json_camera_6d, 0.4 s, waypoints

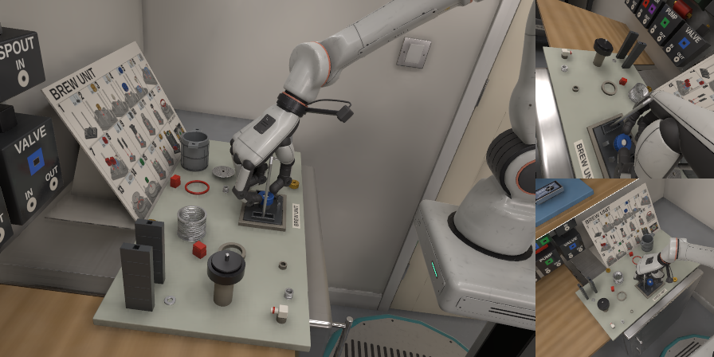R -7 42 801, 1 82 58, -85 31 -42, 13, tips 19 41 155, 28 87 157, 9 63 98, -14 58 88, -31 57 79. Base. Camera 1342, 12 -85 -51
{"arm": {"position": [-0.007, 0.042, 0.801], "rotation": [0.524, 0.486, -0.699, -0.852, 0.311, -0.422], "gripper": 0.013, "thumb": [0.019, 0.041, 0.155], "index": [0.028, 0.087, 0.157], "middle": [0.009, 0.063, 0.098], "ring": [-0.014, 0.058, 0.088], "little": [-0.031, 0.057, 0.079]}, "base": [0.000, 0.000, 0.000]}

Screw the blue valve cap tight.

{"arm": {"position": [-0.007, 0.042, 0.801], "rotation": [0.522, 0.488, -0.700, -0.853, 0.309, -0.421], "gripper": 0.019, "thumb": [0.024, 0.036, 0.155], "index": [0.025, 0.093, 0.157], "middle": [0.009, 0.063, 0.098], "ring": [-0.014, 0.058, 0.088], "little": [-0.030, 0.057, 0.079]}, "base": [0.000, 0.000, 0.000]}
